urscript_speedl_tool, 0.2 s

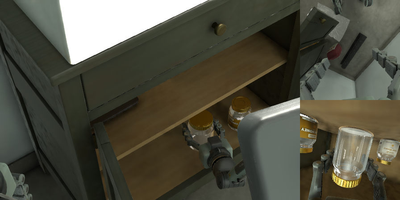R 90 1155 964, -27 22 94, -96 0 -27, 74. L -227 643 318, 0 100 0, -17 0 -98, 116. Camera 1337, -4 73 68, 100 5 0

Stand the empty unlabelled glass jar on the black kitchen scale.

speedl(in_tool([-0.003, 0.000, 0.002, 0.00, 0.00, 0.00]), a=5) # right
rq_move(114) # right
speedl(in_tool([0.000, 0.000, 0.000, 0.00, 0.00, 0.00]), a=5) # left
rq_move(0) # left
